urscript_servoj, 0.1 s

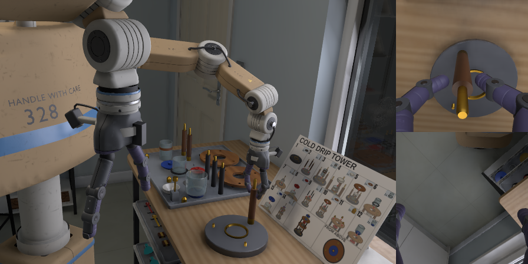R joints 123 22 -102 104 -84 30 80, 366 -183 398, 0 0 -100, 0 100 0, 126, tips 0 -74 146, 0 74 147. L joints 89 42 -121 64 -60 12 -105, 440 442 137, 0 0 -100, 76 -65 0, 29, tips 0 23 146, 0 -23 146. Torso joints 659. Base. Camera 651 -599 687, -35 88 -33, 92 38 5
servoj([2.1512, 0.3926, -1.7781, 1.8211, -1.4622, 0.5187, 1.4011]) # right
rq_move(0) # right
set_thumb([0.000, -0.074, 0.146]) # right
set_index([0.000, 0.074, 0.147]) # right
servoj([1.5522, 0.7314, -2.1147, 1.1161, -1.0541, 0.2164, -1.8260]) # left
rq_move(195) # left
set_thumb([0.000, 0.023, 0.146]) # left
set_index([0.000, -0.023, 0.146]) # left
set_torso([0.659])
set_base([0.000, 0.000, 0.0000])

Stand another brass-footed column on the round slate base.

servoj([1.5841, 0.7455, -2.1101, 1.1460, -1.0820, 0.2142, -1.8204]) # left
rq_move(188) # left
set_thumb([0.000, 0.026, 0.146]) # left
set_index([0.000, -0.026, 0.146]) # left
set_base([0.000, 0.000, -0.0001])
